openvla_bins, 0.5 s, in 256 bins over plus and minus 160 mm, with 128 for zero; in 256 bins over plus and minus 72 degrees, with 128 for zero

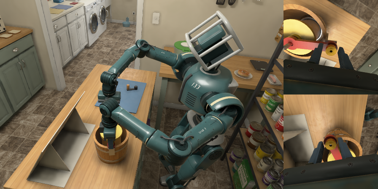R -171 90 1043, -5 80 60, 100 6 0, 40. L -138 217 876, -5 80 60, 4 60 -80, 41. Base. Camera 1772, 6 -80 -60

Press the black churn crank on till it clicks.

131 108 120 129 125 127 110 130 112 114 128 127 127 103 128 128 128
